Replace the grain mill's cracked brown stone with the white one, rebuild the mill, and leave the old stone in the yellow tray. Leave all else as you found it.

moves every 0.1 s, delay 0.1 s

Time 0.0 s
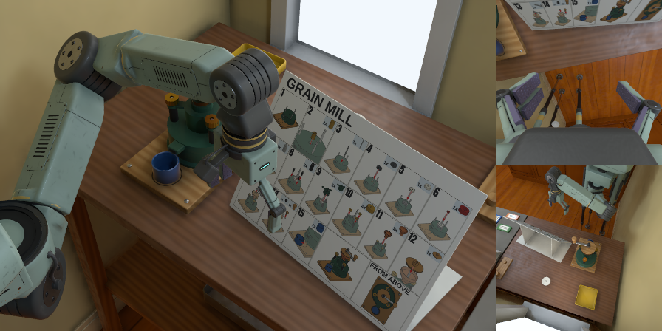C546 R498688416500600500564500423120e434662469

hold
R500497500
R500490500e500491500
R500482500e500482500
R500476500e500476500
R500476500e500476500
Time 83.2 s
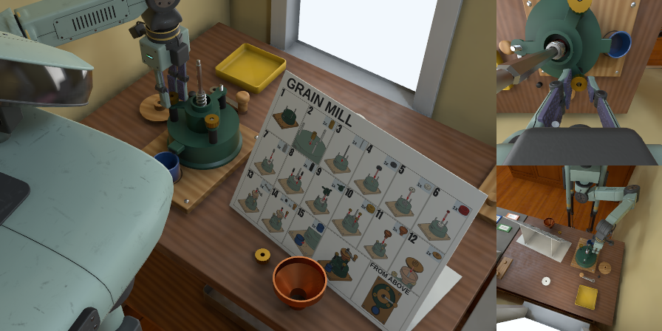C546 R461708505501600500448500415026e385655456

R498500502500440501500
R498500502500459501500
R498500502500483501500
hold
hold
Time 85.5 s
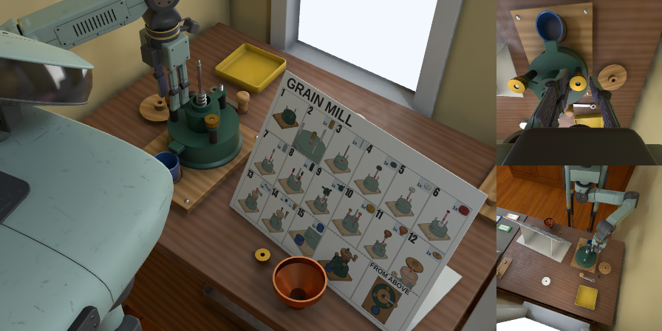C546 R460707505500600500434500575036e384663459

R500500500500564500500
R499499500500564500500e499494497
R500500500500564500500e500501500
R500500501500564500500e500501500
R501500500500564500500e500500500
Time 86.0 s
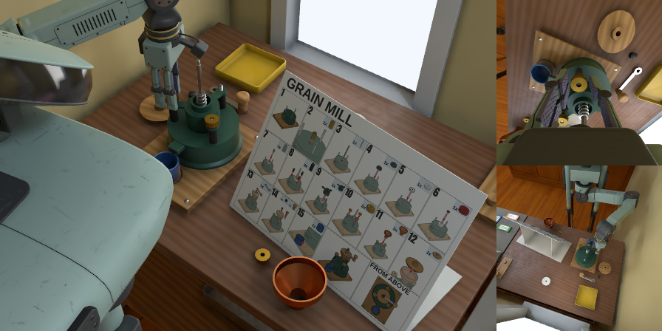C546 R460707505500600500540500592036e384663459

R500500500500564500500
R500499500500563500500e499498499
R500500500500563500500e499499499
R499500500500563500500e499502500
R500500500500556500481e500498499
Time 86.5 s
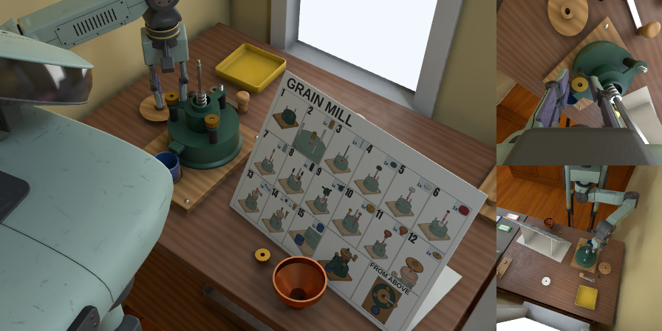C546 R460707506500600500600500505036e384663460

R500500500500514500500e500487495
R500500500500469500500
R500500500500442500500
R498500501500435500500
R499500501500435500500
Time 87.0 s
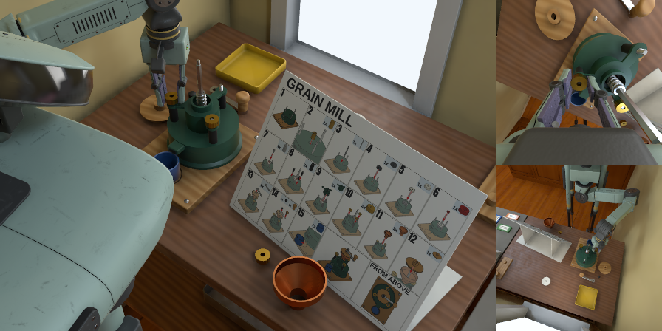C546 R461707505500600500600500501026e384659458

R498500501500435500500e501492497
R498500501500436500500e500499500
R499500501500435500500e500501501
R499500501500435500500e501499500
R499500501500436500500e500501500
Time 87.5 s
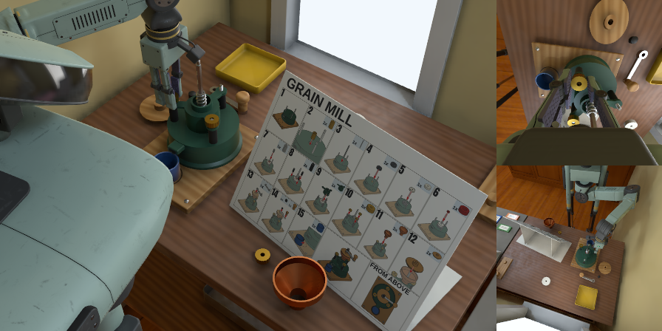C546 R461707505501600500542500591026e385654456

R499500501499435500500e501501501
R499500501499435500500e500501501
R499500501500436500500e500502501
R499500501500435500500e501501501
R499500501500434500500e500501500
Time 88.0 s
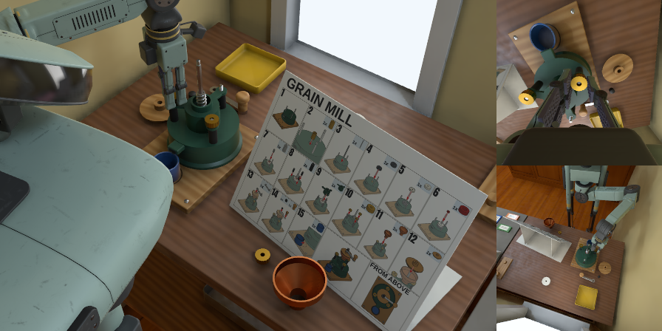C546 R460707505500600500438500578026e385654456

R499500502500435500500e500500500
R499500502500434500500e500501501
R499499502500434500500e499501500
R499499502500436500500e500501500
R499499502500436500500e500500500
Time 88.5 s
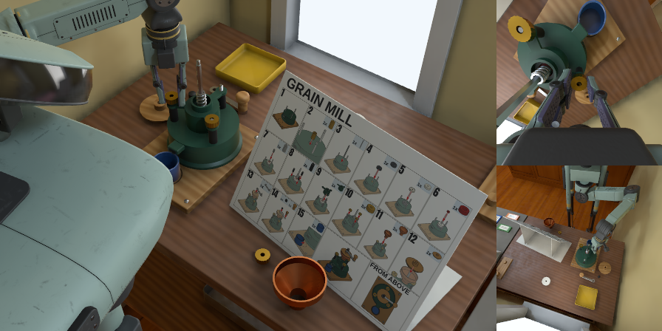C546 R461707505500600500403500477026e385655456

R499499502500436500500e501495498
R498499502500435500500e500499500
R498499502500434500500
R498499502500439501500e502488495
R498500502500459501500
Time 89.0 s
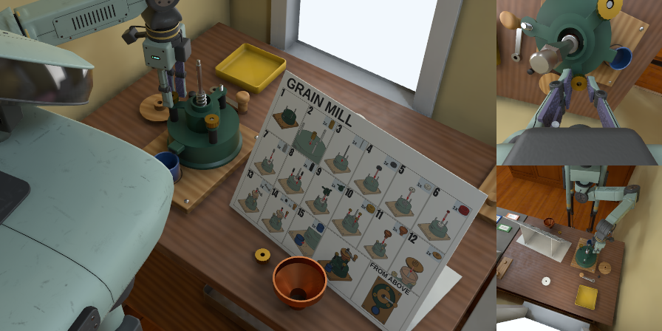C546 R461707505501600500477500403026e385654456

R498500502500483501500
hold
hold
R500500500500500500500
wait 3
R499500501500524500510
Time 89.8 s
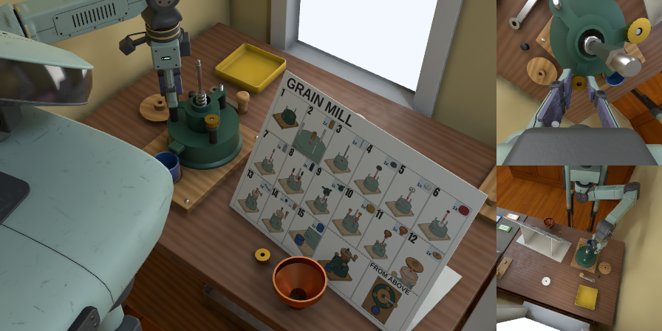C546 R461707505501600500513500401026e385651455

R498500501500549500500
R498500501500562500500
R500500501500564500500
R501500500500563500500
R500500500500563500500
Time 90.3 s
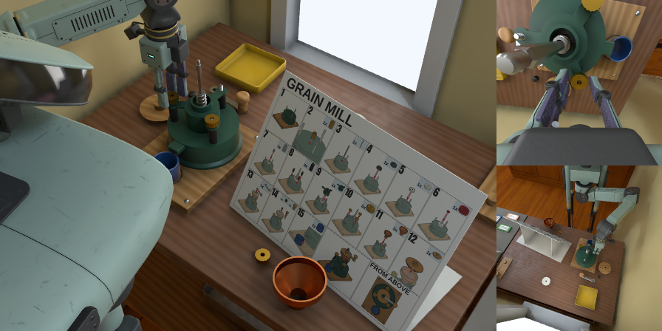C546 R460707505501600500440500420036e384658457

R500500500501563500500
R500500500501564500500e500505502
R500500500500564500500
R500500500500563500500e500497499
R500501500500563500500
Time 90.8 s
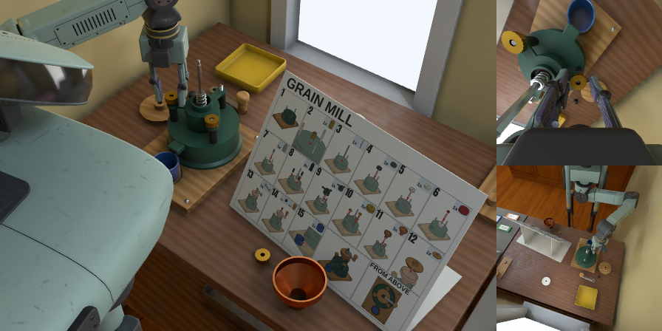C546 R460707505500600500402500519036e384664460

R499500500501564500500e500495498
R500500500500565500500e500497499
R500499500500564500500
R501500500500563500500e500500500
R500500500500563500500
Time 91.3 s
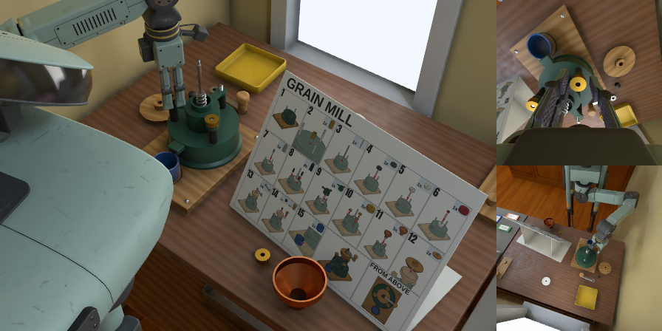C546 R460707505500600500475500597036e384664460

R499500500500563500500e500495498
R500500500500563499500e500498499
R500500500500563500500
R500500499500564500500e500500500
R500500500500564500500
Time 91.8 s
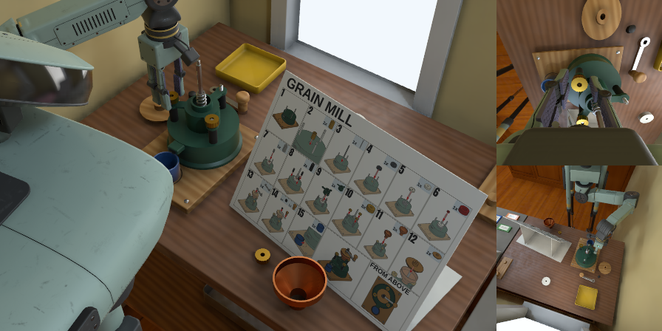C546 R460707505500600500576500565036e384664460

R499500500500563500500e500494498
R501500500500564500500e500499500
R500500500500555500481
R501500500500514500500
R500500501500467500500
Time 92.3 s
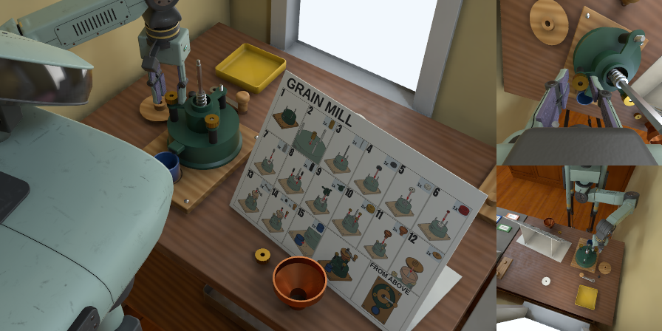C546 R460707505500600500593500463036e384664460

R500499500500442500500
R498499501500436500500e500478491
R498499500500435500500
R499499500500434501500
R499499500500434501500e501491496
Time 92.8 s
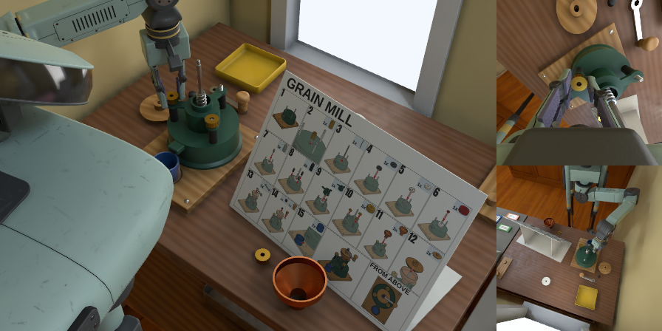C546 R461707505501600500590500544026e384657457

R499498500500435500500
R499498501500435500500e500502501
R499498501500437501500
R499498501500436500500e500503502
R499498501500436500500e501497499
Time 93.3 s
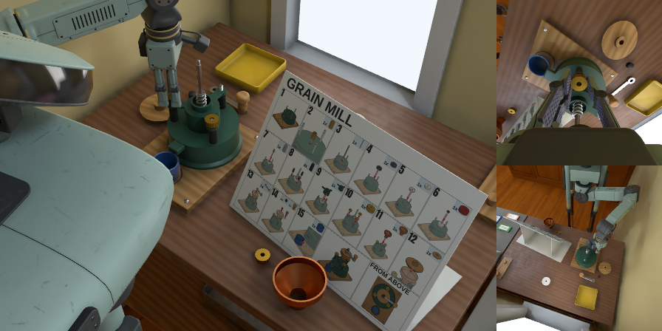C546 R460707505500600500499500600026e385654456

R499498501500436500500e501503502
R499498501500436500500e501497499
R499497501500435500500e500502501
R499497502500436500500e501497499
R499497502500436500500e500501501
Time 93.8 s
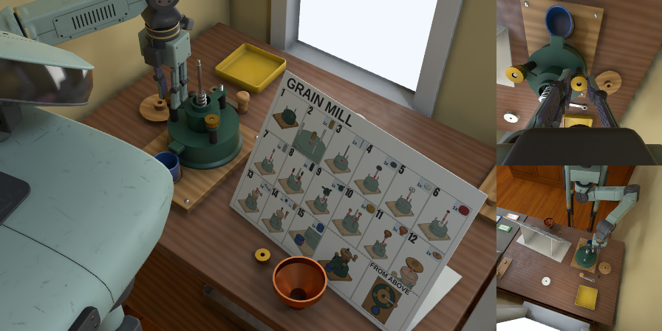C546 R460707505500600500409500542026e385654456

R499497502500436500500e501496499
R499497502501436501500e500501501
R499497502501436501500e501497499
R499496502500436501500e500500500
R498496502500437501500e502494498
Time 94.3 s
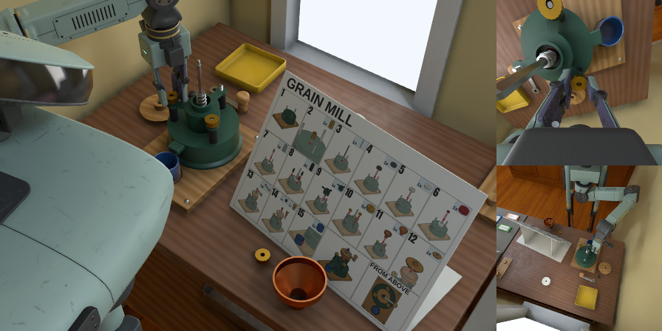C546 R461707505501600500423500436026e385654456

R498497502500436501500e501497499
R498499501501440501500e500496498
R499499501501462501500
R498500501500484501500
hold
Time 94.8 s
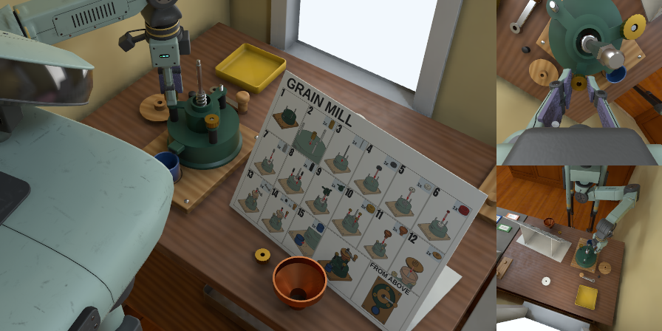C546 R461706505500600500510500401026e385653455

R498500501500500500500
R498499501
R498495501
R498490501
R497484499501504501500
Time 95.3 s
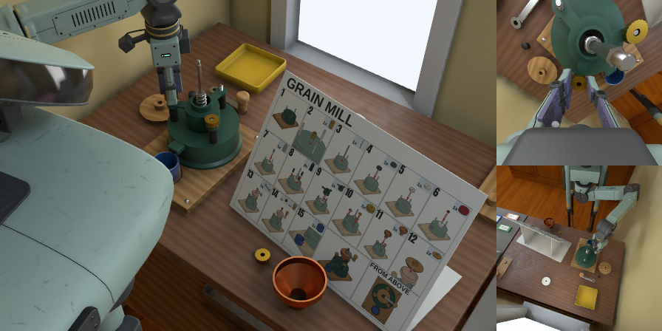C546 R461705505501600499514499401026e385652455

R497483496500509500500
R494491490500520500500
R490503484500531500500
R485515478500544500500e479526493
R483521475500551500500e476533492
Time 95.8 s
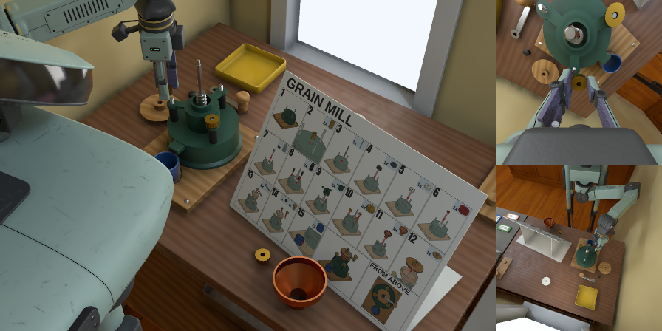C546 R458701502500600500488500401026e382652453

R482525472499555500500
R483524472499554500500e478520483
R483524473499554501500e479515480
R482524473500555500500e480521480
R481525472500557500500e478518475
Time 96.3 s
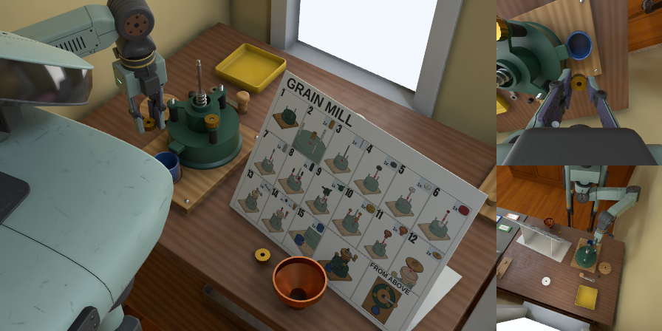C546 R449712488500600500413500450026e370666446

R481525472500556500500e479517473
R482524472500556500500
R483524473499554500500
R485527477499546501500
R488529482500536501500
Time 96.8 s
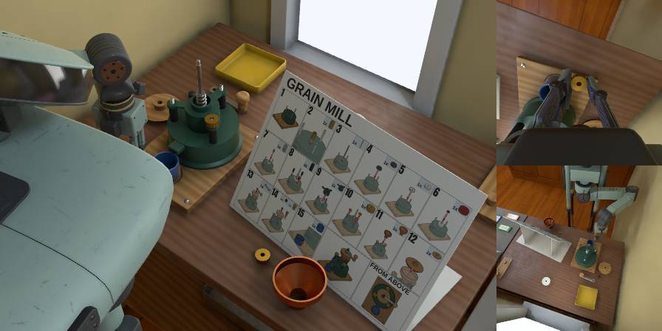C546 R440725474501600500411500545026e360678433

R494527490500521500500
R498522496500509500500
R500516499
R500511499
R500505500
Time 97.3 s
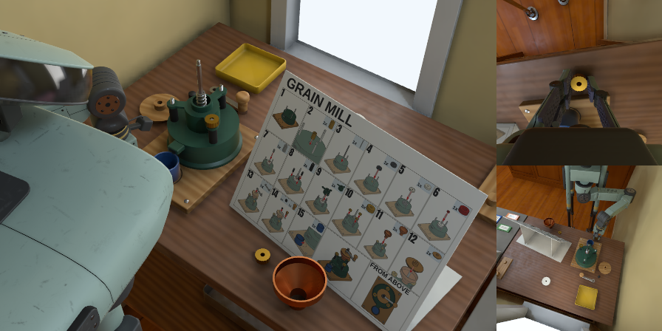C546 R437738469500600500431500573026e357688427

R500502500500500500512
hold
hold
hold
hold
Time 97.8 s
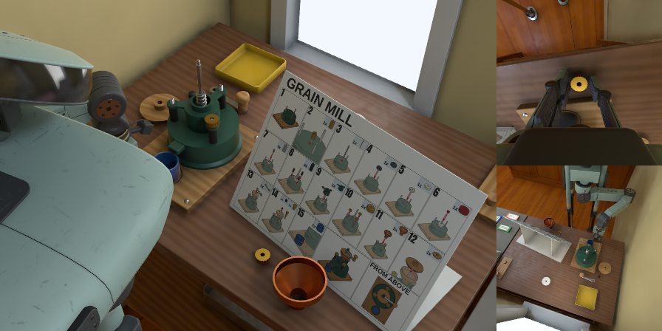C546 R437739469500600500431500573038e357688427

hold
R500494500
R500486500
R500474501500502500500
R502465502500506500500e502466501
R509460504500519500500e506465509
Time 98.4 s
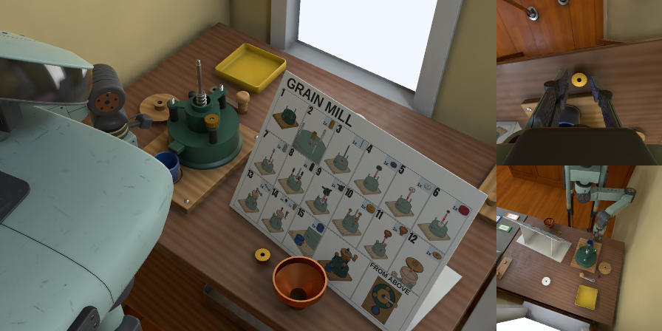C546 R437734469500600500432500573038e357685428

R515460506499533500500e511465516
R521468509499547500500e515476524
R525478512500554500500e518477526
R527484512500558500500e519485528
R527485512500558500500e520484526
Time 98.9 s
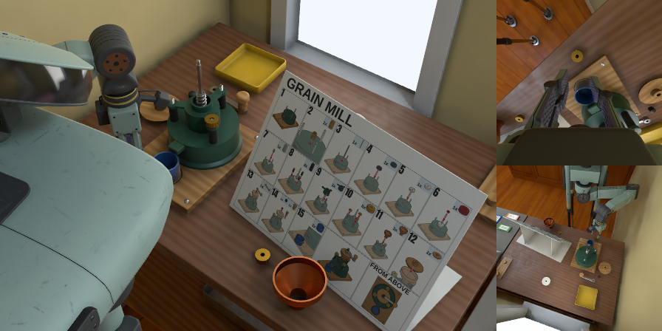C546 R445717473500600500487500599038e363670436

R526486512500558499500e520489525
R526486512500558499500e522493526
R527486511500559500500e522490524
R527486511500558500500e523495525
R527486512500559500500e524490522
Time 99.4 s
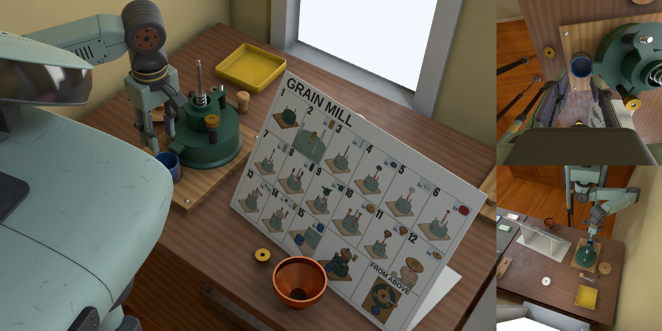C546 R458709479500600500578500563038e374664449

R526486512500559499500e525495522
R526486512500559500500e524491519
R526486511500557500500e525494519
R526486511501557500500e525500520
R525488511501555499500e526509522
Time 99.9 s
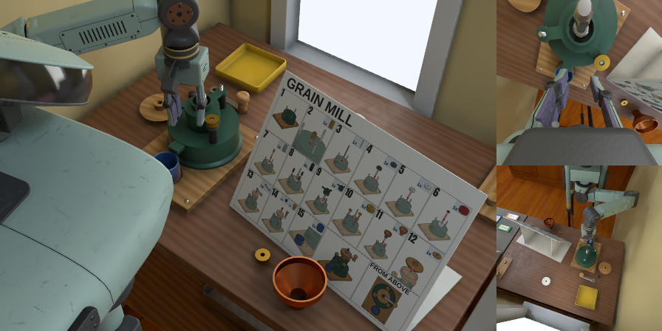C546 R472702485500600499594500465038e387660461

R521495509500546499500e522512519
R516503507500535500500e515504511
R509515504500521500500e505497502
R504522502501509500500e498500499
R501523500e495506499
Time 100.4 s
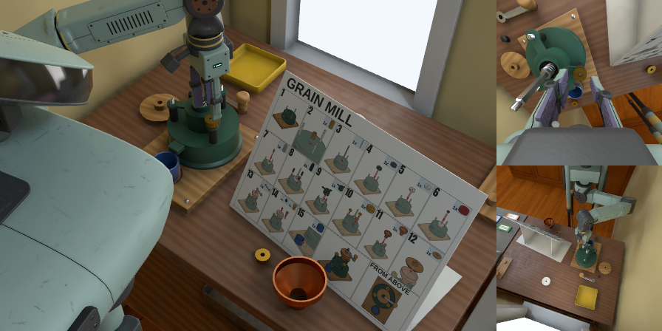C546 R481701489500600499547500412038e396662468

R500517500500501499479
R499508500500500500500
hold
hold
R500500501
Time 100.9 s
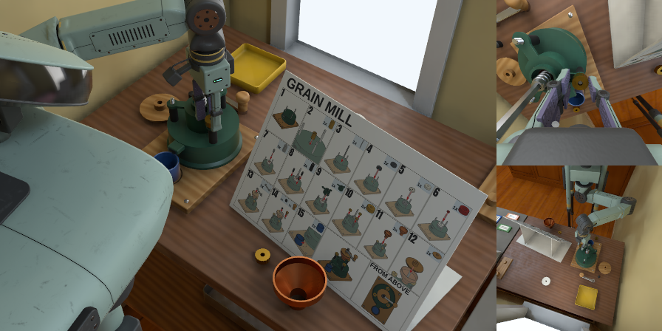C546 R481708489500600500545500411029e395664468

hold
hold
hold
hold
hold
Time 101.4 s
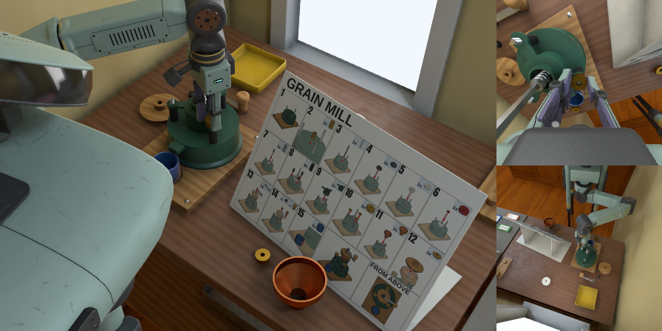C546 R482708488500600500545500411026e395664468

R500500502500476500500
R500500502500452500500
R499500502501439500500
R499500502501437500500e499475489
R499500502500437500500e499482492
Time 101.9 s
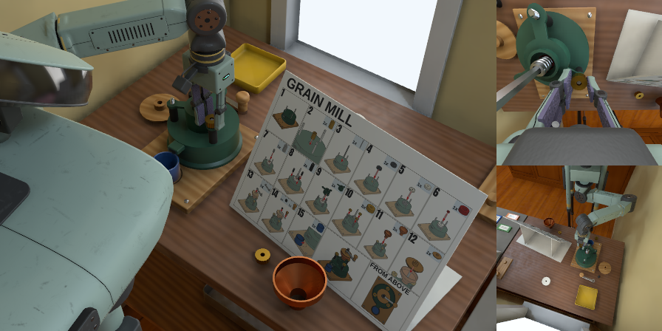C546 R482708488500600500584500445026e395660466

R499500502500438500500e500491496
R499500502500437500500e500497499
R499500502500437501500e500498499
R499500502500437501500e500502501
R499500502500436501500e500500500
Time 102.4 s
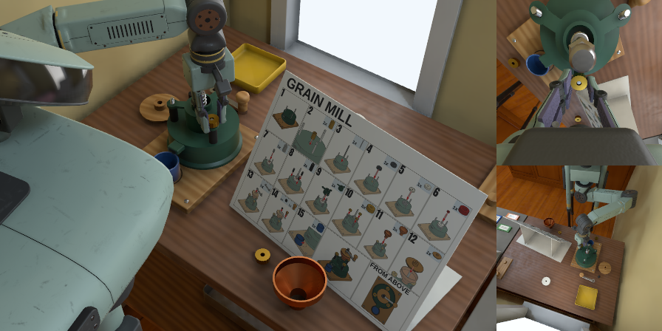C546 R482708488501600500587500548026e395655464

R498500502500437501500e500501501
R498500501500437501500e500498499
R498500501500437501500e500503501
R498500501500437501500e501497499
R499500501499438501500e500501501
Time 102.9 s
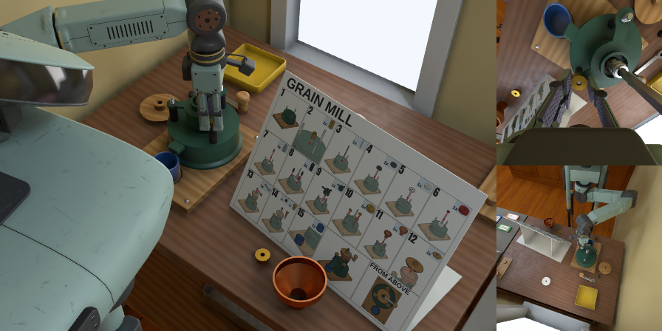C546 R482708489501600500496500600026e395655464

R499500501499437501500e501496499
R499500501499437500500e499501500
R499500501500438500500e499501500
R499500501500438500500e499504501
R499500501500438500500e500500500
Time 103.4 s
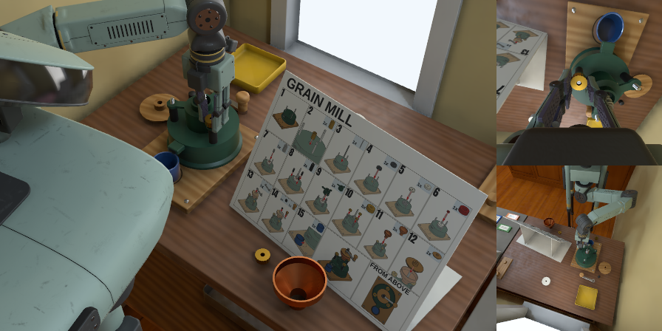C546 R482708489500600500410500543026e395655464

R499500501500438500500e500500500
R499500501500437500500e500497499
R500500501500438500500e500500500
R500500501500438500500e500498499
R500500501500437500500e500500500
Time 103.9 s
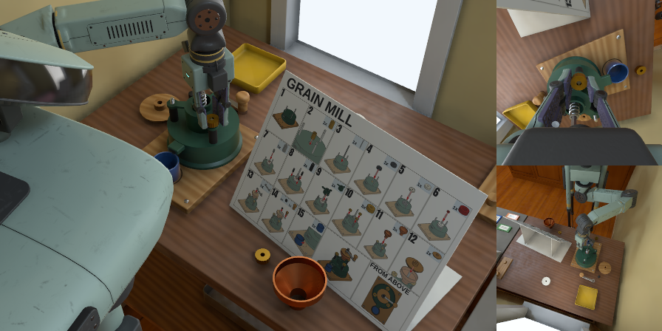C546 R481708489500600500419500441026e395654464

R500500501500442500500
R500500501500462500500
hold
R500500502500497500500
hold
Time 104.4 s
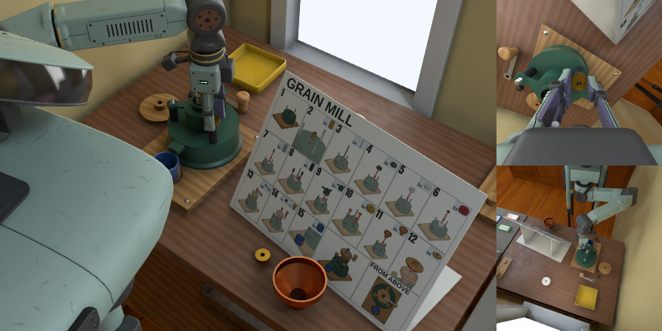C546 R481708488500600500484500401026e395651462

R500500502500504500510e499505502
R500500502500525500500e500514507
R501500502500548500500
R501500500500560500500
R500500500500564500500
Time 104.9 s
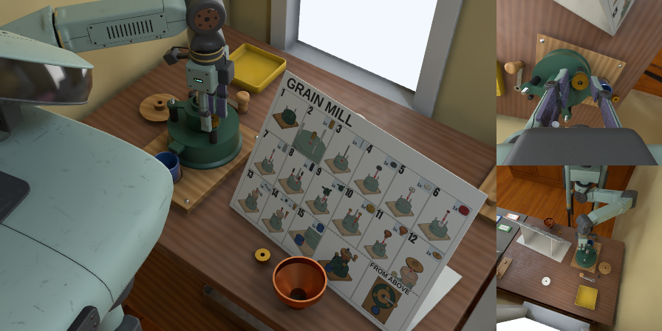C546 R482708489500600500454500411036e395656465

R500500500500563500500
R500500500500564500500e503511505
R501500500500564500500e502507503
R500500500501563500500e500497499
R500500500501564500500
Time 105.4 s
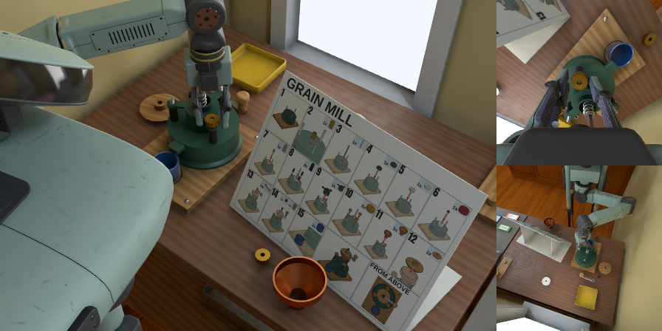C546 R482708489500600500400500503036e395664468

R499500500500564500500e500495498
R500500500500563500500
R500500500500564500500e500497499
R500500499500565500500e500502501
R500500500500564500500e500496499
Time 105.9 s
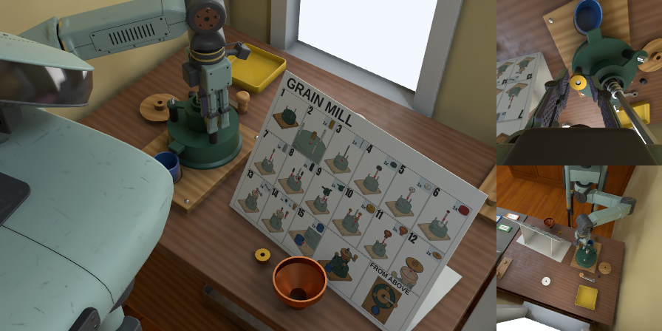C546 R482708489500600500458500591036e395664468

R500500500500564500500e500500500
R500500501500563500500e500497499
R500500500500563500500e500500500
R500500500500563500500e500503501
R500500500500564500500e499501500
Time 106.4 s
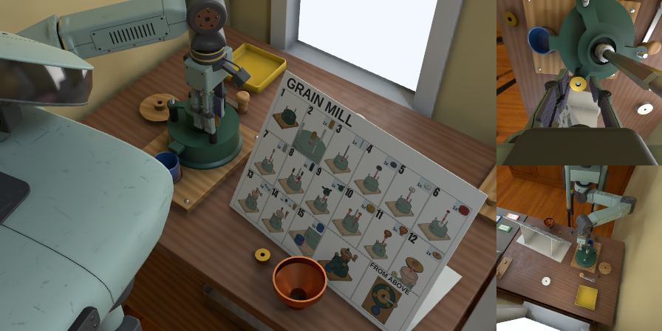C546 R482708489500600500564500577036e395663468

R500500500500563500500e500500500
R500500500500563500500e499498499
R500500500500563500500e500503501
R500500500500564500500e500500500
R500500500500555500481e500500500
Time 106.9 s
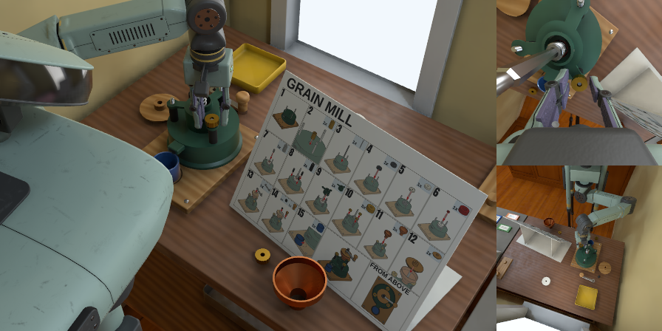C546 R482708489500600500597500475036e395664468

R500500500500515500500
R500500500500469500500
R500500500500442500500
R499500501500435500500
R500500501500435500500e500481492
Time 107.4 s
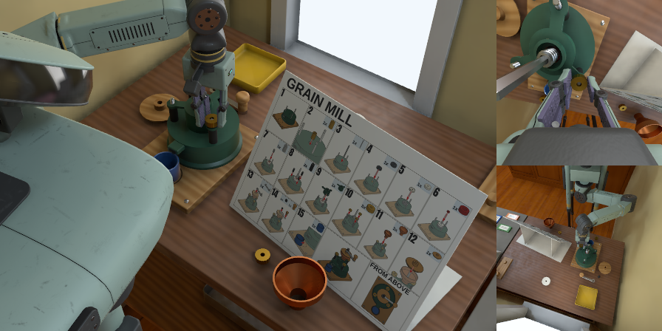C546 R482708489500600500596500472026e395660466

R500500501500434500500e500488495
R500500501500434500500e500500500
R500500501500436500500e499499499
R500500501500436500500e501500500
R501500501500437500500e501497499
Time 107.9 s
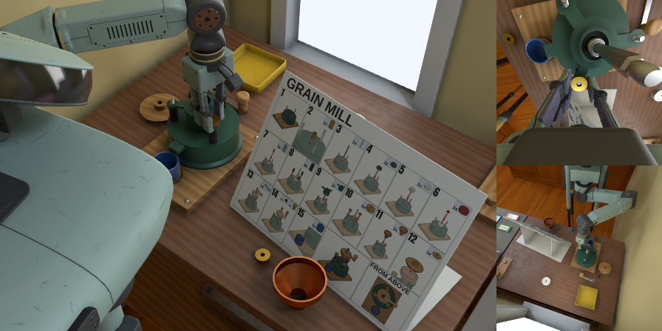C546 R481708489500600500566500575026e395655464

R501500501500436500500e501503502
R501500501500435500500e501498500
R501500502500435500500e501501501
R501500502500436500500e500499500
R501500502500435500500e500502501
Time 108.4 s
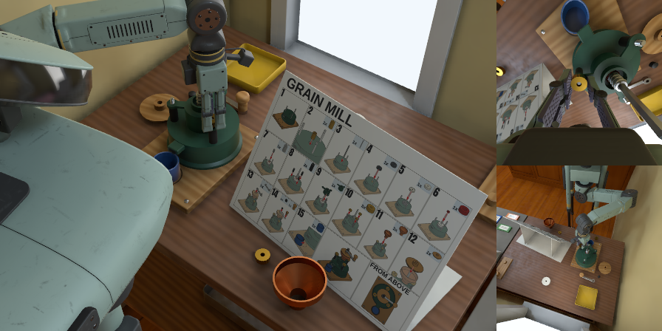C546 R481708488500600500462500592026e395654464

R501500502500435500500e500499500
R501500502501435500500e500500500
R501500503501435500500e500502501
R501500503501436500500e500500500
R500500503501435500500e500503501
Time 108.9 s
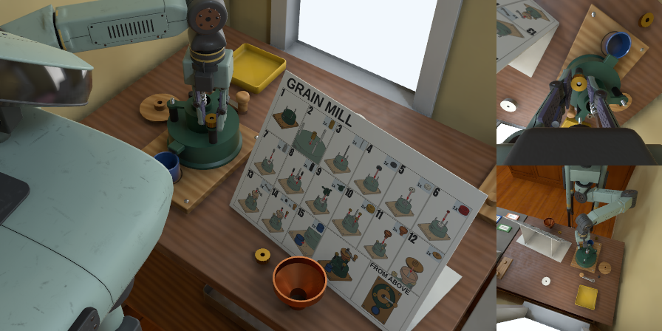C546 R482708488500600499400500506026e395655464

R500500503501435500500e500497499
R500500503501436501500e500501501
R500500503501436501500e502495499
R500500503500441501500
R499500503500461500500
